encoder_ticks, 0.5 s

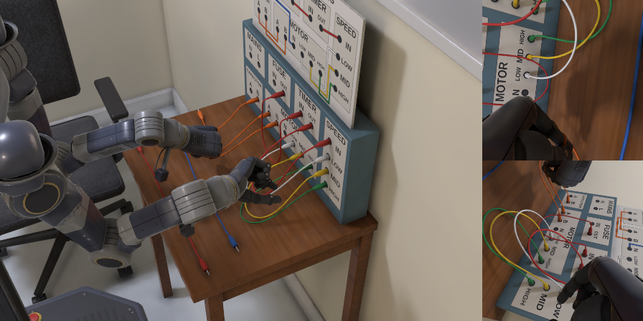R joints -14 26 44 115 34 -92 -114, 535 -259 180, 81 -23 -53, 28 96 0, 11, tips 15 28 125, 16 65 125, 6 44 74, -10 40 66, -21 39 59. L joints -47 19 12 97 -36 -77 -11, 502 46 44, 27 51 -82, -88 48 0, 0, tips 12 -42 126, 17 -50 125, 6 -45 65, -10 -42 58, -22 -41 52. Torso joints 527. Base. Camera 137 -1064 1120, 27 67 -69, 91 -41 -3
1894,2343,2549,3353,2439,998,752,11,15,28,125,16,65,125,6,44,74,-10,40,66,-21,39,59,1517,2260,2183,3154,1641,1171,1926,0,12,-42,126,17,-50,125,6,-45,65,-10,-42,58,-22,-41,52,527,0,0,2048

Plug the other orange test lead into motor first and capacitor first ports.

1894,2342,2550,3354,2440,997,752,11,15,29,125,15,65,125,6,44,74,-10,40,65,-21,39,59,1513,2256,2179,3151,1641,1174,1932,0,17,-62,119,20,-33,118,6,-45,63,-10,-43,56,-22,-42,51,527,0,0,2048
